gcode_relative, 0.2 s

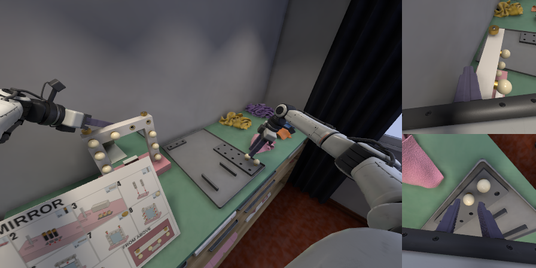R 509 -567 82, 26 23 -94, -66 75 0, 42. L 765 30 286, 48 -63 -61, -79 -61 0, 0. Base. Head -30 33. Camera 147 -44 567, 73 -42 -55, -50 -87 0

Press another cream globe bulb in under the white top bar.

T1 G91 G1 X-0.3 Y-1.1 Z-0.6
